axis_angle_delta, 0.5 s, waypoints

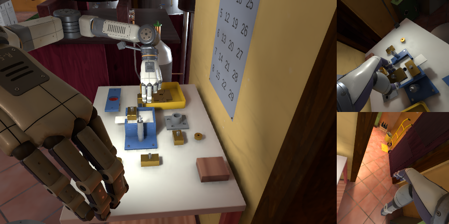R 624 -34 398, 0 0 -100, 100 0 0, 96, tips 15 -12 123, 21 106 124, 4 106 125, -13 107 122, -28 104 102. L 418 547 135, -7 12 -99, -47 87 14, 30, tips 15 -25 124, 23 -69 126, 7 -69 125, -10 -43 56, -22 -42 51. Base. Camera 785 -161 598, -30 77 -56, 92 38 3

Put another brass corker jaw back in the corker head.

right position: -0.1 -0.1 0.0; rotation: 0.98 -0.19 0.00 0.1
left position: 0.0 -0.1 -2.3; rotation: 0.99 -0.10 -0.12 0.4; gripper: 1.5; thumb: 0.4 -3.5 -1.4; index: -0.2 2.0 -0.6; middle: -0.1 1.7 -0.7; ring: -0.1 0.0 0.0; little: 0.0 0.0 0.0
base: 0.0 0.0 0.0
